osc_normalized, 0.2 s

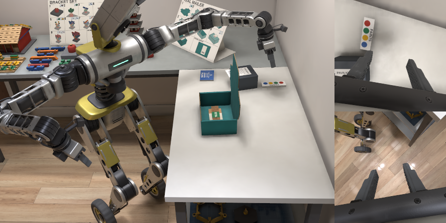R 378 -363 194, -9 40 -91, 97 23 0, 50. L 411 622 188, 18 18 -97, 73 -68 1, 68. Base. Camera 1312 -683 1017, -65 49 -58, 64 76 -8

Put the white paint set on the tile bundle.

[0.000, 0.000, 0.000, 0.000, 0.000, 0.000, 0.09, -0.069, 0.201, -0.239, -0.032, 0.047, 0.013, -0.28, 0.000, 0.000, 0.000]
